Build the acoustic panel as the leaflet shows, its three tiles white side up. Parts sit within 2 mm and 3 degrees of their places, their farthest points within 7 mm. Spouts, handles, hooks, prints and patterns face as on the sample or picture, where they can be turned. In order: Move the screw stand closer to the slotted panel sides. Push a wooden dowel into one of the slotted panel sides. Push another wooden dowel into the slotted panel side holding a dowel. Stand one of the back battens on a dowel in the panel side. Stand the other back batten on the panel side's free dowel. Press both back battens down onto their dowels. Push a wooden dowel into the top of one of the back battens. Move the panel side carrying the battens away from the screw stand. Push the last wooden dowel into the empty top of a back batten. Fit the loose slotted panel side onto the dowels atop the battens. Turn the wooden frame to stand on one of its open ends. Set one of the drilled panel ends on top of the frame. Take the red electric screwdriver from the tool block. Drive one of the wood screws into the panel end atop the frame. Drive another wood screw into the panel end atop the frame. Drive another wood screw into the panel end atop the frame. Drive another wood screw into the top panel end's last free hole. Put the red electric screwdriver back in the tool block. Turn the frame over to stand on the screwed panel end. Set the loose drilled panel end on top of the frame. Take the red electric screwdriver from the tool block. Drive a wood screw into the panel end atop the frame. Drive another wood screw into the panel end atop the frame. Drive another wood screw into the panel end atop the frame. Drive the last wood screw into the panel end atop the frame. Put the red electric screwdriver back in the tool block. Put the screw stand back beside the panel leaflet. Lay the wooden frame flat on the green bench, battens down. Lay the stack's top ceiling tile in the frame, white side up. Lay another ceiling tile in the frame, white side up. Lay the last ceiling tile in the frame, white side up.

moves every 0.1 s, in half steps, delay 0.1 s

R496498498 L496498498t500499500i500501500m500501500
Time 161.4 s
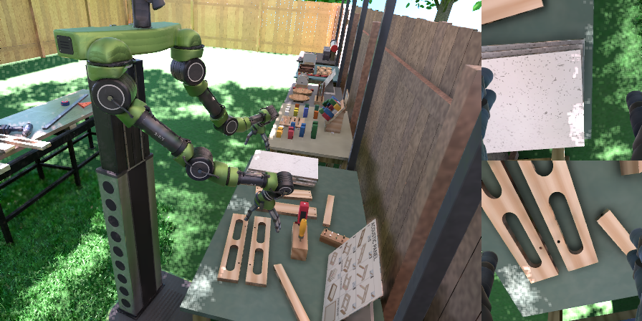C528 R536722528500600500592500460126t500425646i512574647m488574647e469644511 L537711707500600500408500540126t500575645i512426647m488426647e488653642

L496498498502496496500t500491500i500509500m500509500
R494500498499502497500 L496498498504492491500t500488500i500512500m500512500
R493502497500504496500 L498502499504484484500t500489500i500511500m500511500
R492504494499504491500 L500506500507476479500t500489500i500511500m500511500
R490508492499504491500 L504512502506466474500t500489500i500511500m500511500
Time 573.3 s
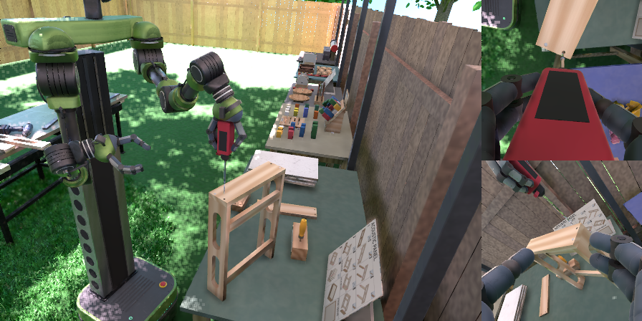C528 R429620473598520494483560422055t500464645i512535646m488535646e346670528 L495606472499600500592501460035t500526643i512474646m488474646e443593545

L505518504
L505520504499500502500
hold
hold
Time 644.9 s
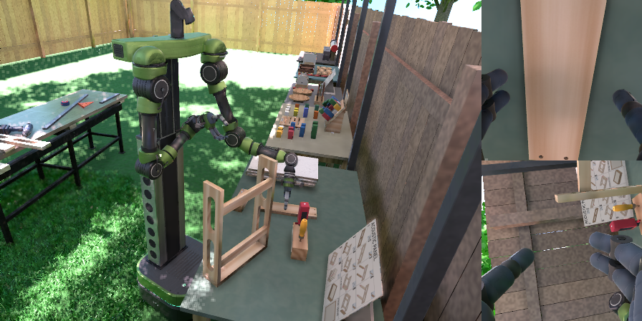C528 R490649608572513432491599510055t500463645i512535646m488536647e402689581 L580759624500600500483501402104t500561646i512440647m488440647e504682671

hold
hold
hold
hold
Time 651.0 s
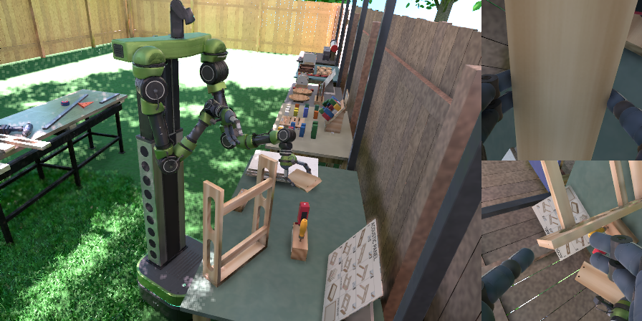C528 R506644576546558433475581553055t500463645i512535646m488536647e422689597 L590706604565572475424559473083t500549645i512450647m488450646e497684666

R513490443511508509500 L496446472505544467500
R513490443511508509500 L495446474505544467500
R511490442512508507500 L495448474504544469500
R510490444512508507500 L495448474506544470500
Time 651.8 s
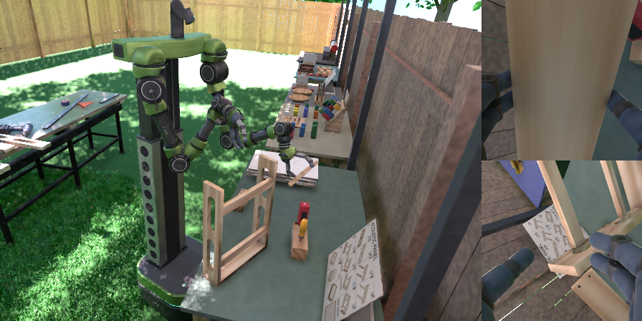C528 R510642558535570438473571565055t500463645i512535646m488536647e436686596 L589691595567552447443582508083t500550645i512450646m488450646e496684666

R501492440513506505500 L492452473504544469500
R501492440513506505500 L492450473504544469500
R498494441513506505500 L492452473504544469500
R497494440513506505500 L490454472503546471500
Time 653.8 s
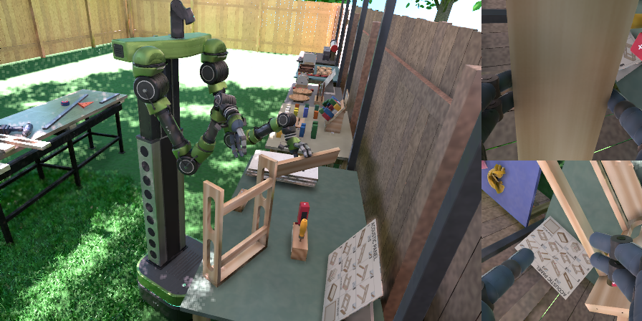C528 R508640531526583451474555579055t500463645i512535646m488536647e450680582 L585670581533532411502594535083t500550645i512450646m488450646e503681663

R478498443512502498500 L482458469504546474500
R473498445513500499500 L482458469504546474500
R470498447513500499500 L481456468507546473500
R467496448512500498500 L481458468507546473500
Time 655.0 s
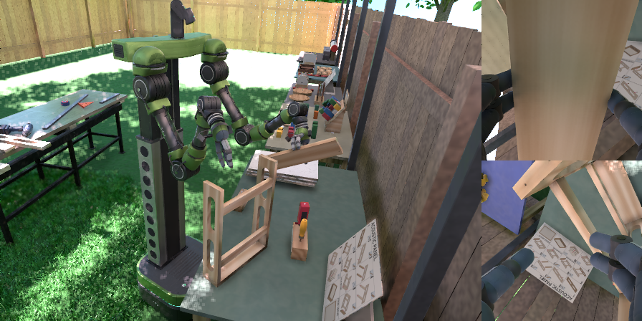C528 R495641508530590468475540588055t500463645i512535646m488536647e446677562 L575653565480540411561576521083t500550645i512450646m488450646e518669650

R451502460512496492500 L465462464511546474500
R451502462512496492500 L465464464511546474500
R450504464512496492500 L463464463513546475500
R449504466512496492500 L461466462513546473500
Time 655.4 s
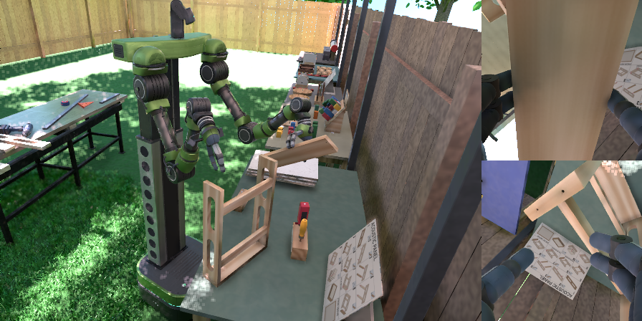C528 R488641502534590474475536590055t500463645i512535646m488536647e442677556 L569649559465549420574566509083t500550645i512450646m488450646e521663644

R446504467510496491500 L460466462513544473500
R446504469511496489500 L456466460513544473500
R445506471511496489500 L454468459515544474500
R444506473511496489500 L451468460516544472500
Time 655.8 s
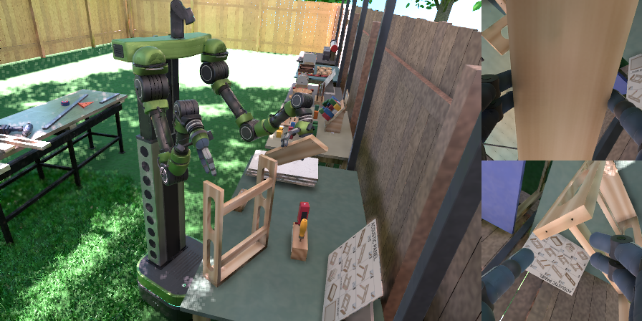C528 R480642497539590480475532591055t500463645i512535646m488536647e435677552 L563644553456560433583555495083t500550645i512450646m488450646e523656636

R443506475513496490500 L450470460516542472500
R443506476513494490500 L448472459517542470500
R444506479513494490500 L443474459517540470500
R443506481513494490500 L441476459517540468500
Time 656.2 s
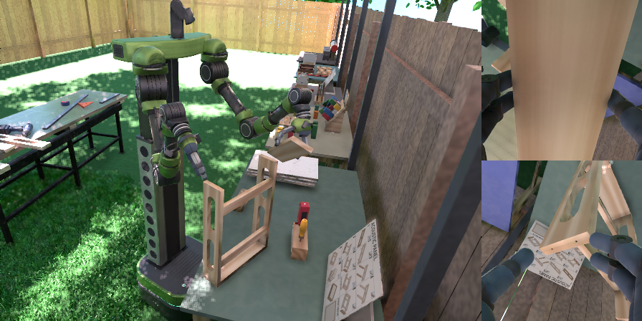C528 R472644493544589487474527593055t500463645i512535646m488536647e428677548 L555641547453572450588543480083t500550645i512450646m488450646e522650627

R440506482513496488500 L439476460517540468500
R440506482513496488500 L435476458517540468500
R441506485513494488500 L432480459520538467500
R443506485513494488500 L429482458518536466500
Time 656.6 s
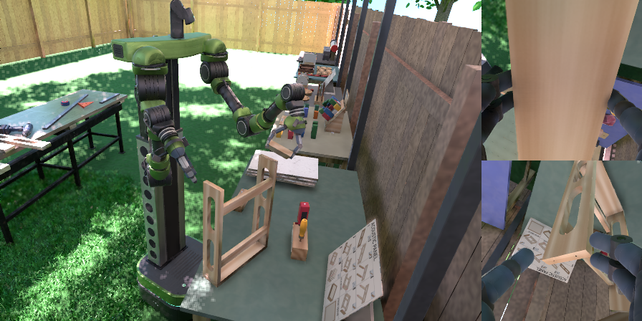C528 R464645489550587494473522594055t500463645i512535646m488536647e421677546 L546638541457584467588531465083t500550645i512450646m488450646e517644618

R444506488515494489500 L425486456519536465500
R448504489517496490500 L421488456519534465500
R454504492516496492500 L414492456520534463500
R461502495516496493500 L410496456518532462500
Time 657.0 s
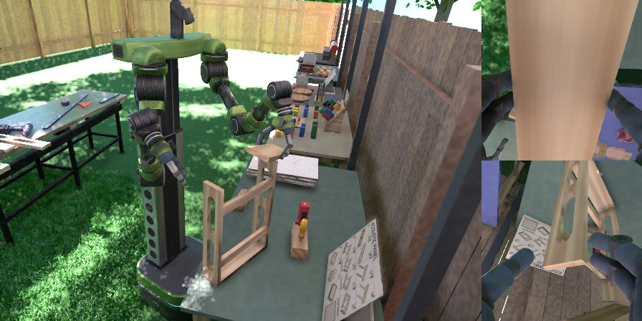C528 R456646487554584503471515595055t500463645i512535646m488536647e415677544 L535637534469594483585520452083t500550645i512450646m488450646e508639609

R470502499513498495500 L404504454517532459500
R478500500512498496500 L400510454517530459500
R485500500511498500500 L396522457515528459500
R490500502508498501500 L401532461512524461500
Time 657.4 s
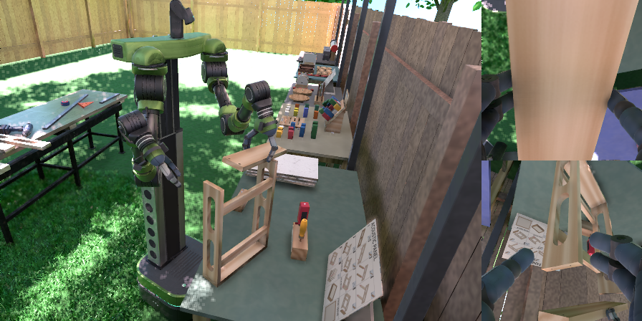C528 R452646487556582510470509595055t500463645i512535646m488536647e412676542 L521639526487599496579507439083t500550645i512450646m488450646e494638603

R495500502508500501500 L425542473508516471500
R497498503506500500500 L452546485505510483500
L478536495
hold
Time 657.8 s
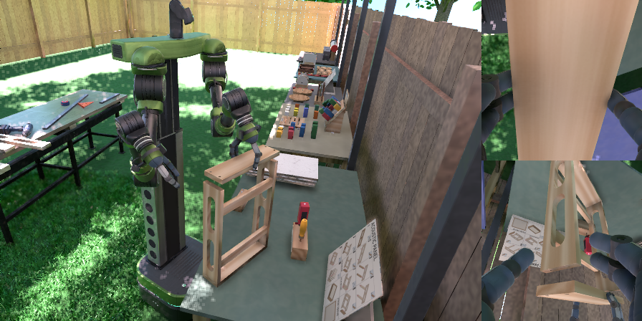C528 R451647486556582513470505595055t500463645i512535646m488536647e412675541 L512646523500600500575500434083t500550645i512450646m488450646e485642603

R500498504
hold
hold
hold
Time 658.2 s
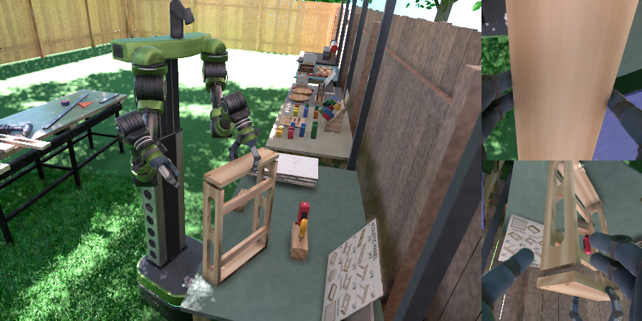C528 R451647486556582513470505595055t500463645i512535646m488536647e412675541 L512647522500600500575500434083t500550645i512450646m488450646e485642603

hold
L498496504
R501496507 L500496506
L499496508
R501496507
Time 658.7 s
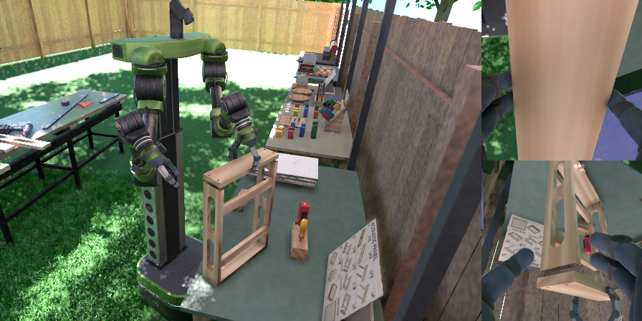C528 R451647487556582513470505595055t500463645i512535646m488536647e412675541 L511647522500600500575500434083t500550645i512450646m488450646e485642603

hold
hold
hold
L500508504
L500516506
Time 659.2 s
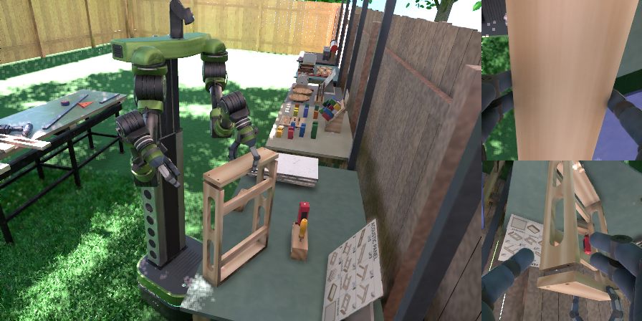C528 R452646487556582513470505595055t500463645i512535646m488536647e412675541 L511647523500600500575500434083t500550645i512450646m488450646e485643603

L500518506
L500510506
hold
hold
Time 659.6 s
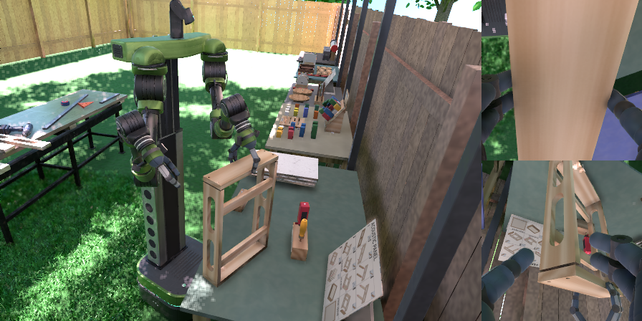C528 R452646487556582513470505595055t500463645i512535646m488536647e412675541 L512650523500600500575500434083t500550645i512450646m488450646e485644604

hold
L498498504500502500500
L500500504
L500502504
L500504504
L498504504
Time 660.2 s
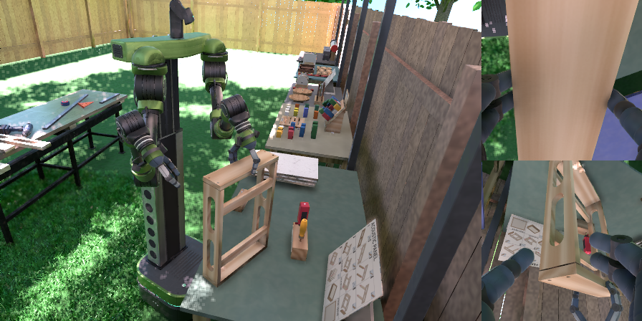C528 R452646487556582513470505595055t500463645i512535646m488536647e412675541 L512650523500600500574500433083t500550645i512450646m488450646e485645604

hold
hold
L498494504
L498492504
hold
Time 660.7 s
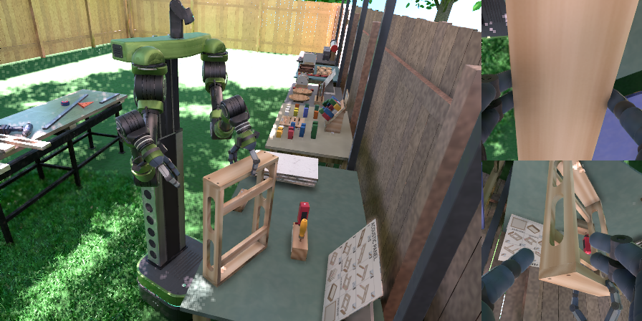C528 R452646487556582513470505595055t500463645i512535646m488536647e412675541 L511651523500600500574500433083t500550645i512450646m488450646e485645605

L498494504
L498498506
L498502506
hold
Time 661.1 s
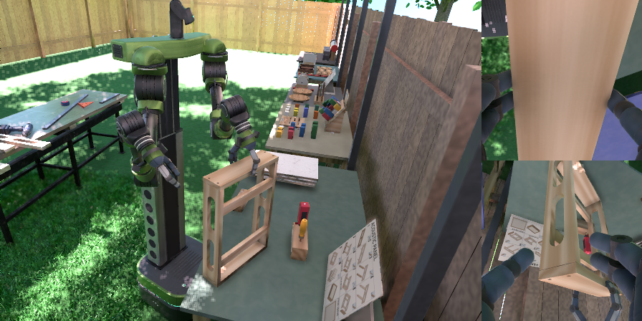C528 R452646487556582513470505595055t500463645i512535646m488536647e412675541 L511651523500600500574500433083t500550645i512450646m488450646e485645605

hold
L500500504
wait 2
L500496504
L500494504
L501494503500498500500
hold
L501498503
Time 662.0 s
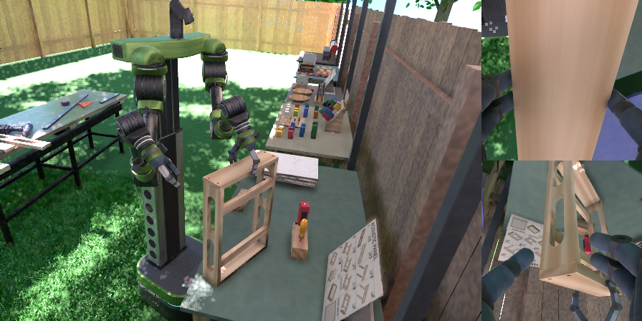C528 R452646487556582513470505595055t500463645i512535646m488536647e412675541 L512651523500600500574500433083t500550645i512450646m488450646e485645604

L498502504
hold
hold
hold
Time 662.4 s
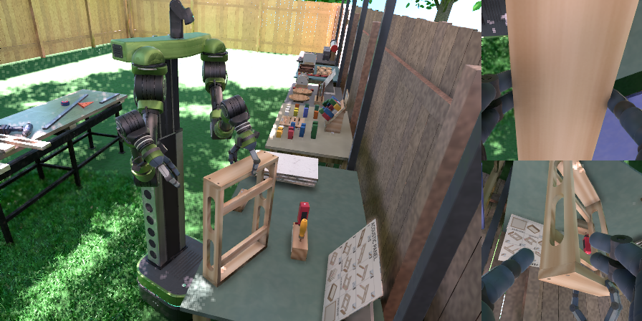C528 R452646487556582513470505595055t500463645i512535646m488536647e412675541 L512651523500600500575500434083t500550645i512450646m488450646e485645605

hold
L500498504
L500494504
hold
L498496504
L498500504
L498504504
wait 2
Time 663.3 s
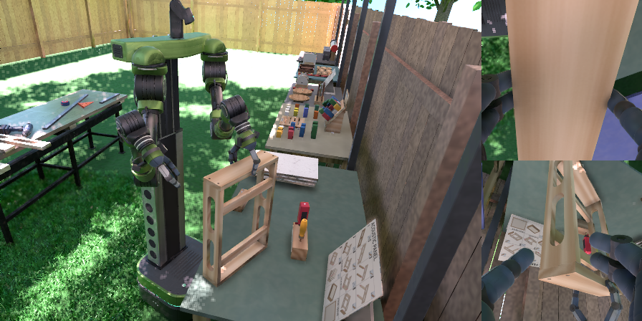C528 R452646487556582513470505595055t500463645i512535646m488536647e412675541 L512651523500600500575500434083t500550645i512450646m488450646e485645605

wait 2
L498500504
L498496504
L498496506
hold
L498500506
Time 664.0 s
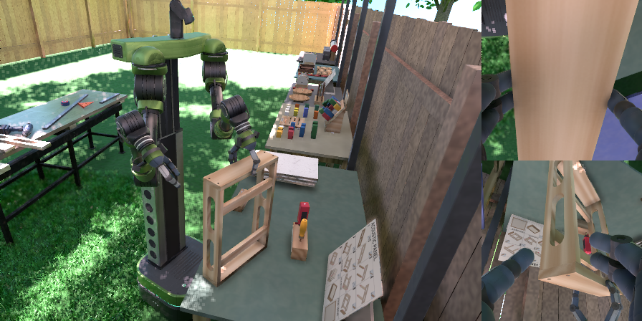C528 R452646487556582513470505595055t500463645i512535646m488536647e412675541 L511651523500600500575500434083t500550645i512450646m488450646e485645605

L498502506
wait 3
L500502504
hold
hold
L498496504
